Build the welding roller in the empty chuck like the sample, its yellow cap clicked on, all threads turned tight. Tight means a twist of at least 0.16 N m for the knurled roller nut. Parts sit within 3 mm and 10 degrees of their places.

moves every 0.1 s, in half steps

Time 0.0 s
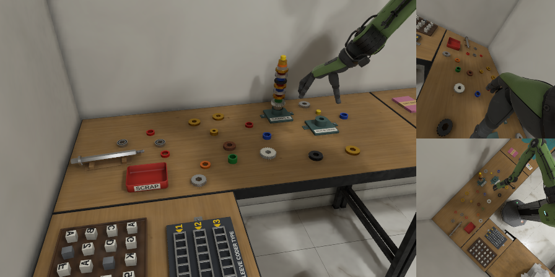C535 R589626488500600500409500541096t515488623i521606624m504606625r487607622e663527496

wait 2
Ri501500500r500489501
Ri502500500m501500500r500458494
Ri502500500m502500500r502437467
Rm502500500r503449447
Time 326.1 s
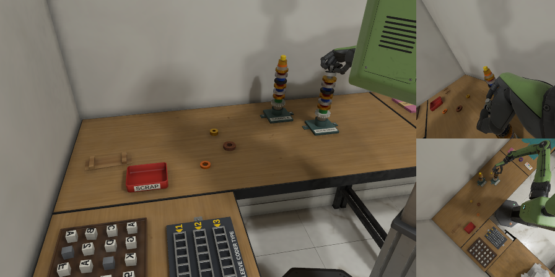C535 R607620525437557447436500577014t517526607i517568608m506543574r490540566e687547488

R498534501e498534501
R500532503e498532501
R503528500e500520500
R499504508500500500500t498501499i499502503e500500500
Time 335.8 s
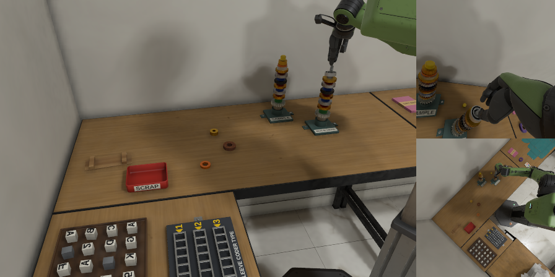C535 R609609527498600502538499592017t515531625i524563626m506563625r490540566e661580464

hold
R500498500500500500500
hold
R500500500
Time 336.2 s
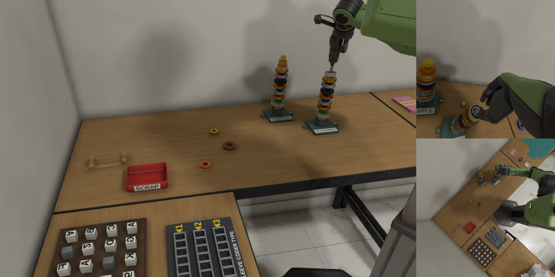C535 R609609527500600500539500592017t515531625i524563626m506563625r490540566e660580464

hold
R500500500
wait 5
R501498502
hold
R500500500
R500500500500500500500
R500502500
R500510500e500510500
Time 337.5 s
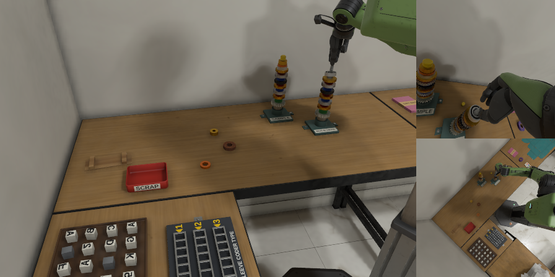C535 R610609527500600500539500592017t515531625i524563626m506563625r490540566e661579464

R499526498e500528500
R499540498e500542500
R499542498e498546501
R500536500e498538501
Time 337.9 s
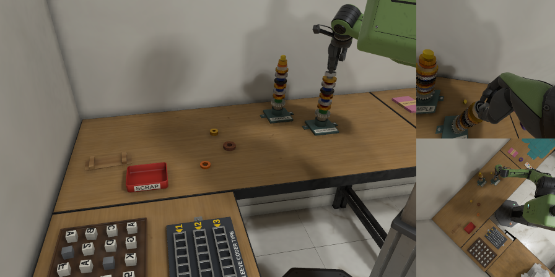C535 R610616527500600500539500592017t515531625i524563626m506563625r490540566e661587464

R500520500e498522501
hold
hold
hold
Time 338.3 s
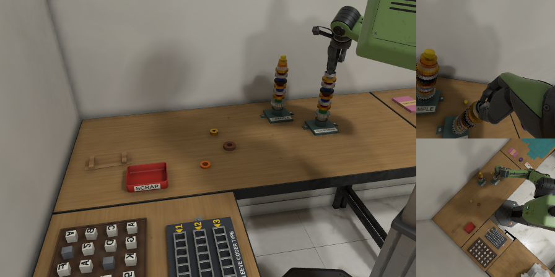C535 R609617527500600501539499592017t514531625i524563626m506563625r490540566e660590465

Rt501500499m501501501
hold
Ri499501500
Rm500501502
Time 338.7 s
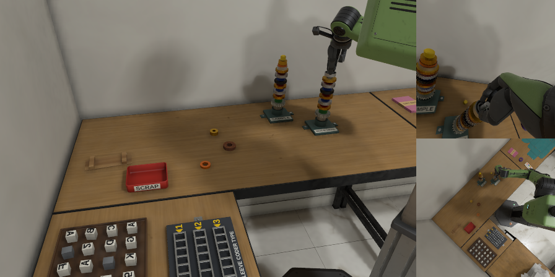C535 R609617527500600501539499592017t514530624i524563625m507563624r490540566e660590465

hold
Ri500499500m500501501
R501516502t502507499i500496499m500498500r500500499
R501522502t502513497i500493498m500495498r500500497e501512494
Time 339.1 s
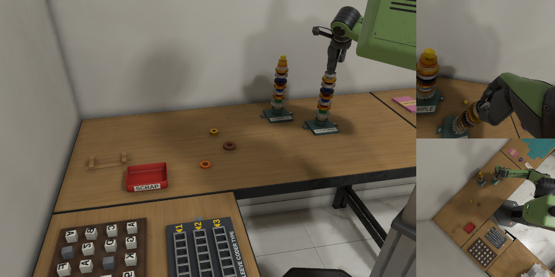C535 R609617527500600501539499592017t514530624i523563625m506562625r490540566e660590465

R503524500t502515496i499492498m499494498e502514496
Rt502512497i499495499m500496499r500500497
Rt502508498i500498500m500499500r500500497
Rt502506499i500501500m500500501
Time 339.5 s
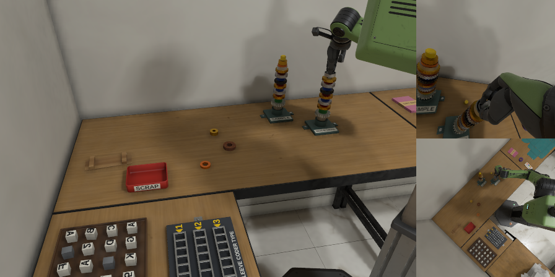C535 R609618527499600502539499592011t514533623i523558624m506559623r490540561e660591465

Rt502503499m500502501r500500497
Rt502502500i500502501r500501497
Rt502500500i500503501m500503502r500501499
hold
Rt502499500r500500502
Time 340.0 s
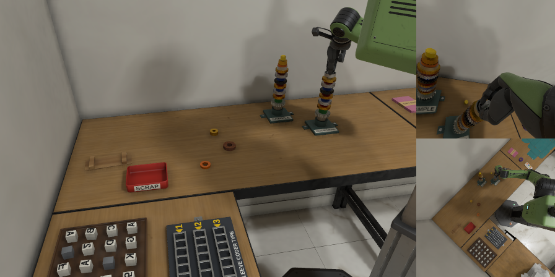C535 R609618527499600502539499592011t514533623i523558624m506559623r490541559e660591465

Rt502500500r500500502
Rt502503500i501502501m500502502
R505516504t502506499i500500501m500501501r500501499
R507512502497504500500t502508498r500501498
R505506504497508500500t502507499m500500501r500501497
R505500504497508500500t502504499
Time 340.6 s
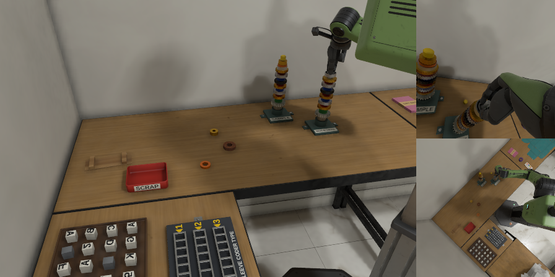C535 R609618527500600501541499591011t513533623i523558624m506560624r490542559e660591466

R504496502497506500500t502502500i500501501m500500501
R503492500499506498500t502501500m500501501r500500501
R500490500500506500500t501500500i500501500
Rt500497500i501503500m501503500r500499504
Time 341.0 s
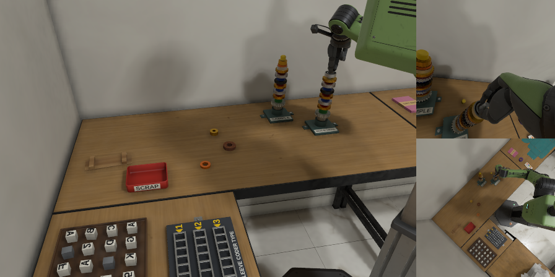C535 R610617527500600500545500589011t515534624i523559625m506560625r490542558e659591467

R500498500500500500500t500494500i501506500m501505500r500499505
Rt500494501i501507501m500506501r500499506
Rr500499505
Ri500502500
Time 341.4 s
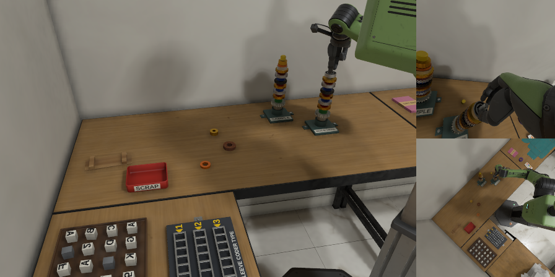C535 R610616527500600500545500589023t515528624i524566626m506566625r490541565e659591467

hold
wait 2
R500504500
R500514500e500514500
R499526498e500526500
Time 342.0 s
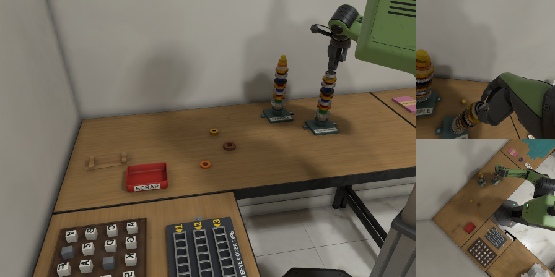C535 R610617527500600500545500589024t515527625i524566625m506567626r490540566e659592467

R499528498e498530501
R502526499e500520497
R504524502m501500501
Rt500499500
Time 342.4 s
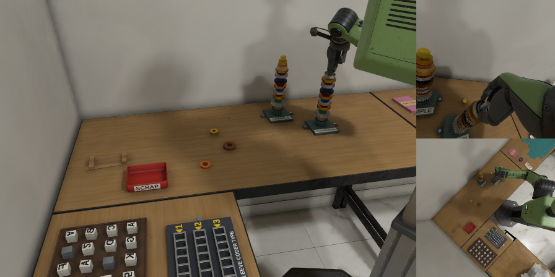C535 R609618527500600501545499589024t515528624i524566625m506567624r490540566e658596468

hold
Rm501500502
hold
Rt501504500i499498500m500500501r500500499
Rt501511498i499494499m499497500r500500497
Rt502517496i499492498m499494499
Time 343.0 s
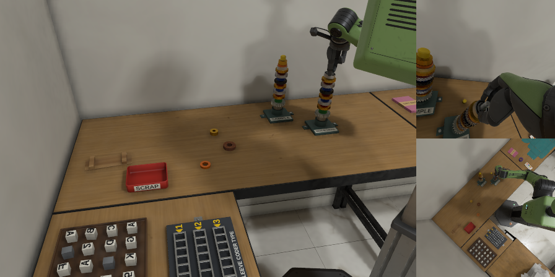C535 R609618527500600501545499589022t515529624i524566625m506566624r490540565e658596468

Rt502515496r500500497
R505520504t502509498i499493499m500499500r500500497
Rt502505499i499494499m500502501
Rt501502499i499495499m500504501r500500497
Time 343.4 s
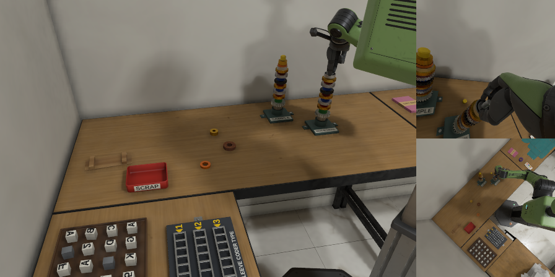C535 R609619527500600501545499589017t514532623i524567626m506561623r490540561e658596468

R506512501500498500500t501501500i499496499r500501497
R506506501504496502500t501500500m501505501r500501498
R506500501507496502500t501499501i500497500m501504502r500501500
R506494501508496504500i500498500r500500502
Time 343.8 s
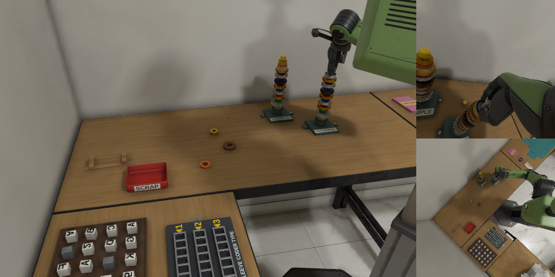C535 R610619527498600504544497590020t514530624i523566625m506565624r490541559e661595467

R504490499510496503500t501499500m500502501r500500503
R500488497507494502500
R498492497504496502500t500499500i500501500m500501500r500499502
Rt500497501i500503500m500501501r500499503
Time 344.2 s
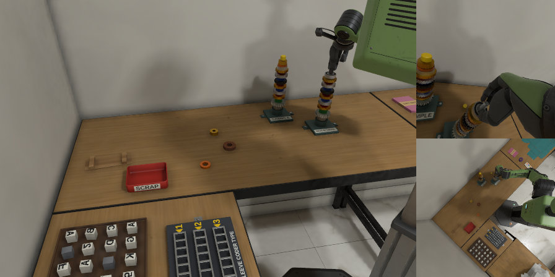C535 R610617527497600509541493591021t515529624i523565625m506567625r490541561e665593466

Rt500496501i500503500m500502501r500499504
Rm500501500
Ri500501500r500500502
hold
R500500500
hold
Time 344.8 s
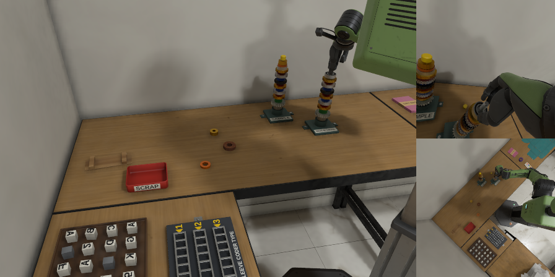C535 R610617527496600509541493591028t515525625i523568625m506568625r490540566e665593466

Rt500502500i500499500
R501502502496506498500m500499500
R501504504492512499500
R500504503494510499500
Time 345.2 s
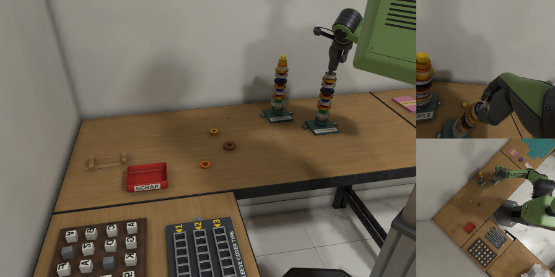C535 R610617527497600506546496589025t515527625i523567625m506567625r490540566e662594467

hold
hold
hold
hold
hold
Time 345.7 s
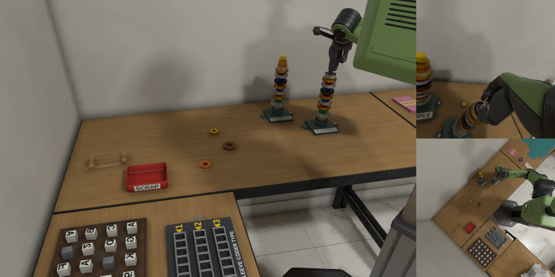C535 R610617527497600506546496589025t515527625i523567625m506567625r490540566e662594467

R500508500e498510501
R500522500e498522501
R500530500e497530500
R502532499e499526498
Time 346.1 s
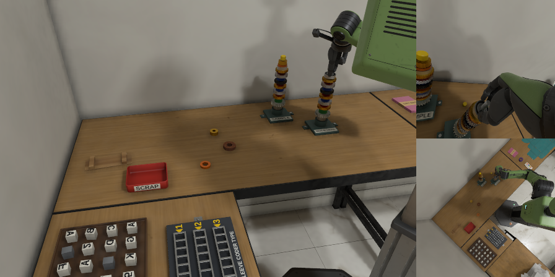C535 R610619527497600507546495589024t515528624i523567625m506567624r490540566e661598468

Rt500499500e504514495
Rt500502500i500498500m500501502
Rt500508498i500495499m500498501r500500498
Rt501515496i499491498m500495499r500500497
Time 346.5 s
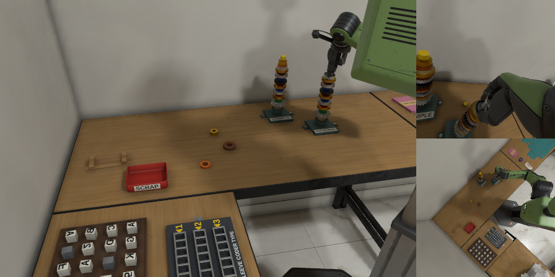C535 R609619526497600507546495589024t515528624i524567626m506568624r490540566e661599468

Rt502519494i499490497m500493498
R506524505t501518495r500500497
Rt501516495i499491497r500500497
Ri499492498m499493499
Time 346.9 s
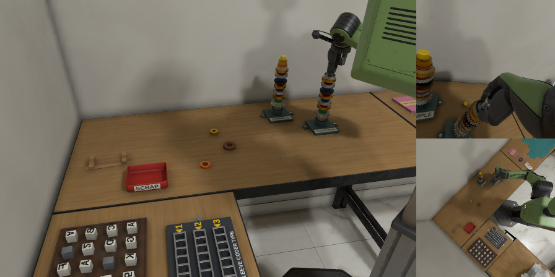C535 R609620526497600507546495589022t515530624i524566625m507569624r490540562e661599468

Rt502515496r500500497
hold
Rt502514496r500501497
Ri499493498
Rt502513496m500494499r500501498
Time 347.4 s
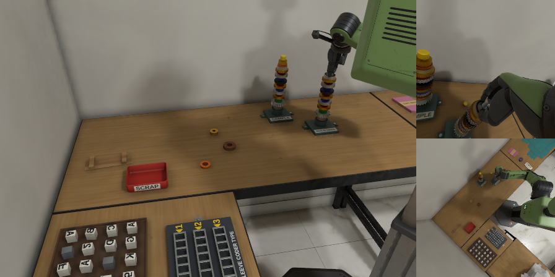C535 R609620526497600507546495589022t515530623i524566625m506569624r490541557e661599468

Rt502513497r500501499
Rr500501499
R505516504
R504494505499504498500
R496472508500500497500
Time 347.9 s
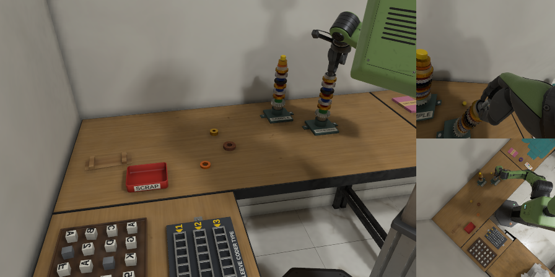C535 R610619527498600507547495588013t515535623i524563625m506564623r490542556e660600469

R476450515504490499500t501509497i499494498m500499500r500501499
R465446517506484501500t499488502i500506501m500503502r500498510
R466458515506484501500i501507502
R474474512503488500500t499489503
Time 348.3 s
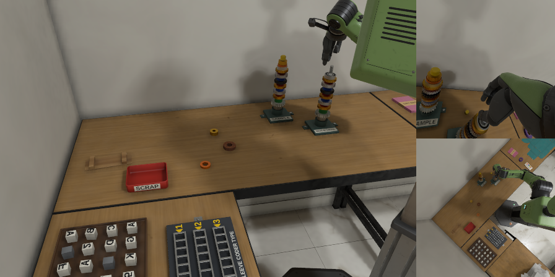C535 R604610530497599510539492592020t515530623i523565625m506566624r490540563e654599474

R486488508m500501501
R497498502
hold
hold
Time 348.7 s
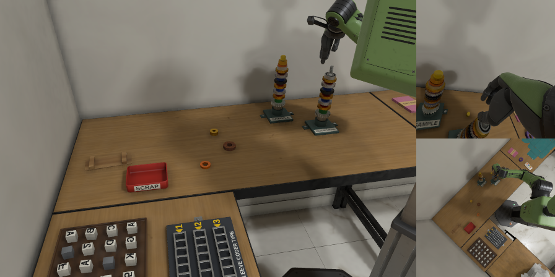C535 R602608531497599510536492593025t515527625i524567625m506567625r490540566e653600475

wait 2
Rt500498501i499503501m500498499
Rt500488502i498514503m499488491
Rt500475501i496528501m499481474
Rt500467498i495533497m500482461
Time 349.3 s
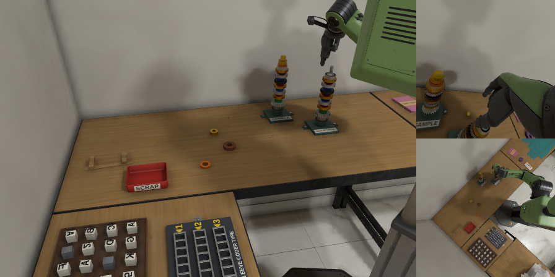C535 R602608531497599510536492593044t515510626i521588628m505550607r490540566e653600475

Rt501472497i494524496m501491463
Ri495512497m501497476
Rm500499490
Rm500499496
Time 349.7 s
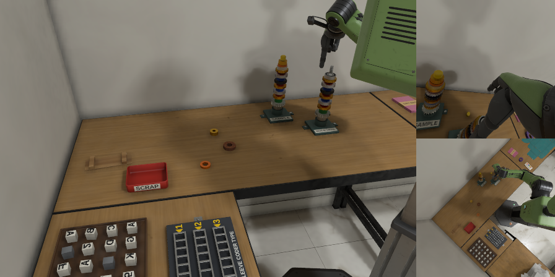C535 R602608531497599510536492593071t515488623i516605624m506544576r490540566e653600475

Rt500505501i500499500
R480508500497494502500t500514501i500491501
R452522499492488509500t500515500i500488501
R430534487487484512500t500513496i500489500
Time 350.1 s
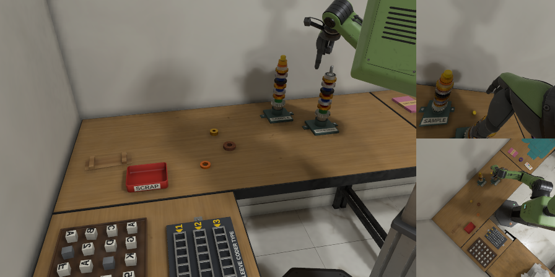C535 R596611531493600506531497595051t516502624i515593626m506544575r490540566e648602474

R424544472484482515500t499511489i499489491
R430554457484484515500t500511484i500488485
R443564448485484514500t500509492i500491492
R451572445489484516500t500514498i502485494m500500498r500500498
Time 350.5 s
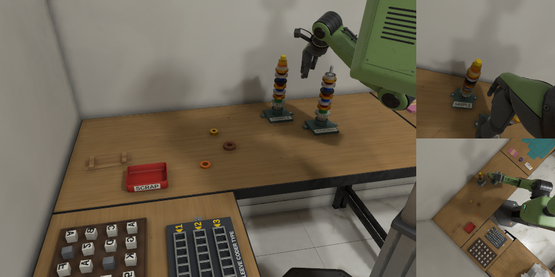C535 R583621523484599494521509597033t516514611i515580614m506544575r490540566e638610464

R453578451493484518500t500501497i501498494m500500499r500499500
R450580460497484520500t500508496i501492497m500500499r500500499
R444582469501482522500t501518492i502485495m500500497r500501498
R442580483504482519500t500496498i499505498m500500501r500500501
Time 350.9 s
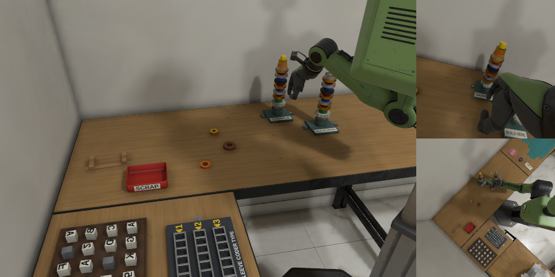C535 R570640513470595489505513599009t516530606i517565609m506544572r490541564e636615448

R446576498509484518500i499510498
R454568515511488514500m500500502
R465560527511492512500m500500501
R476546531510494507500
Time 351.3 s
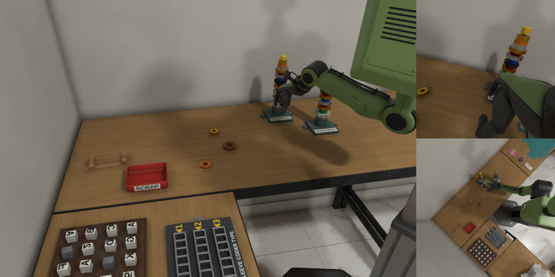C535 R561654517463592493496506600030t516516607i516578608m506544574r490540566e632616442

R485534526508496504500
R493518518505498504500
hold
hold
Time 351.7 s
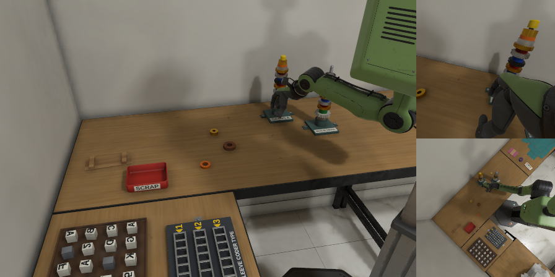C535 R559658520461592495494503600030t516516607i516578608m506544574r490540566e631616443

R500498500
hold
B500500506
B500500518
R498500501 B500500535
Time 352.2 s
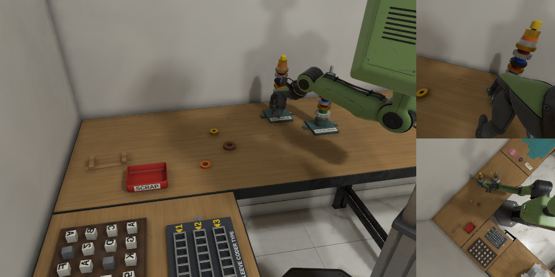C535 R558658519461592495493503600030t516516607i516578608m506544574r490540566e630616444

B500500551
R497500500 B500500563
B500500569
R499500498 B500500571
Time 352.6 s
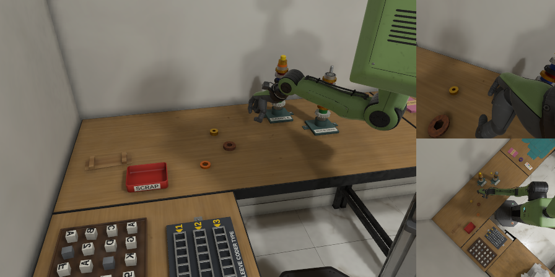C535 R535658509463592488475503597030t516516607i516578608m506544574r490540566e620616448

B500500569
B500500562
B500500552
B500500538
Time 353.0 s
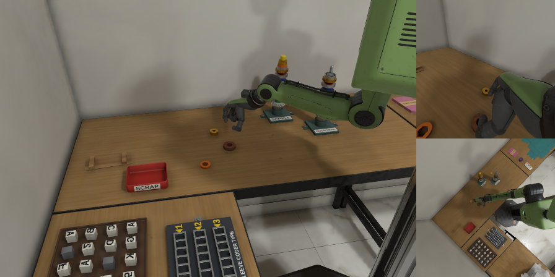C535 R514658494466592481458503591030t516516607i516578608m506544574r490540566e609616450

R501500502 B500500522
hold
R503500500
hold
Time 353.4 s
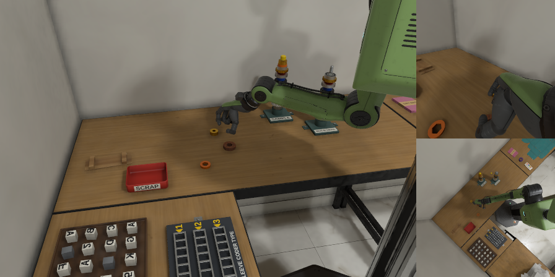C535 R510658491466592480454503589030t516516607i516578608m506544574r490540566e607616450

hold
hold
R488520474498496507500
R477540447497492512500
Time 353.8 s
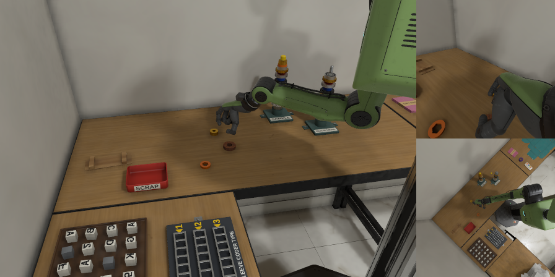C535 R510659489465591479454502589030t516516607i516578608m506544574r490540566e607616448

R474548432495492514500
R475544434495492514500
R479536446498494511500
R485526464499496508500
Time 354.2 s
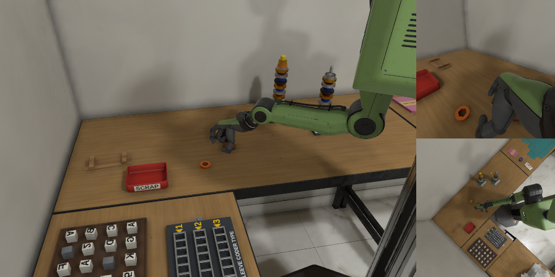C535 R505668477458587475449501586030t516516607i516578608m506544574r490540566e605617438

R493512480
R498504491
hold
R499500498500500500500
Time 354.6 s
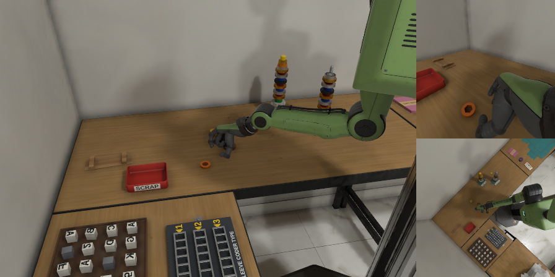C535 R503670473456586474448500585030t516516607i516578608m506544574r490540566e605617436

hold
hold
hold
R483504488500496500500
R466508475500494500500
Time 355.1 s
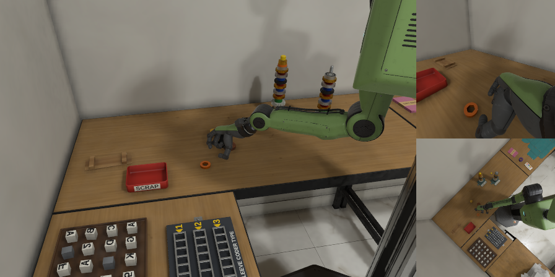C535 R502670472457586473447500585030t516516607i516578608m506544574r490540566e603617436

R459514473500492500500
R464518475500494500500
R473522481498496501500
R482524486
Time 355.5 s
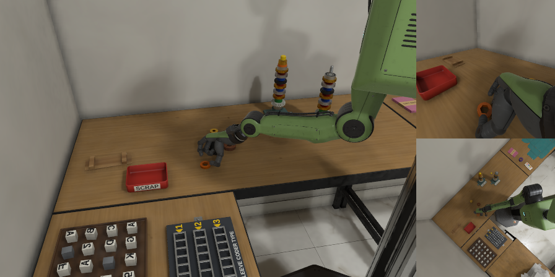C535 R494675467458586470443500582030t516516607i516578608m506544574r490540566e596617434

R490524493500498500500
R495522496
R499520498
R500516500
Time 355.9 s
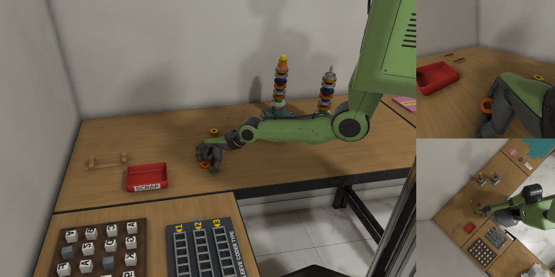C535 R493679466458586470442500582030t516516607i516578608m506544574r490540566e593616434

hold
hold
Rt500503500i500496500
R502504499t501512500i501489500
Ri501488500
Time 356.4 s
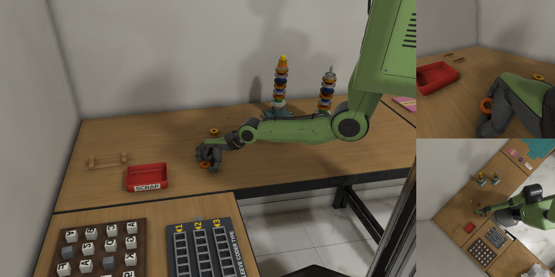C535 R493679466458586470442500582028t516517607i516576608m506544574r490540566e593616435

Rt501510500i501492500
Rt499501500i500499499
Rt499499498i501496497m500500498r500501498
Rt499501497i501493496m500500497r500500497
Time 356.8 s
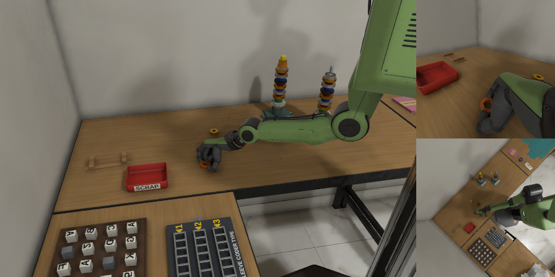C535 R493679466458586470442500582018t518524607i517570608m506544574r490540566e593616435

Rt499503498i501492497m500500497r500500497
R500498500i501493499m500500497r500500497
R500478500t499504499m500500497r500500497
R500456500t499502499i500496499m500500497r500500497
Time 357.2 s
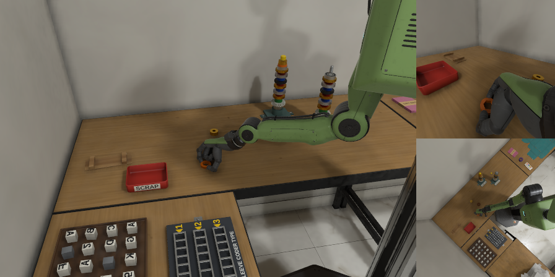C535 R493678466458586470442500582018t517523606i517569608m506544570r490540562e594616434

R500446500i501496499m500500497r500500497
R500450500m500500497
R500470500t500501499m500500497r500501498
R499490498
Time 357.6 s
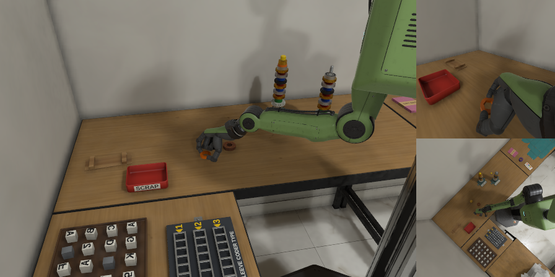C535 R493669466458586470442500581018t517523606i517569608m506544566r490540559e596617433

R499500498
R499500498500500500500
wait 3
R497500500
hold
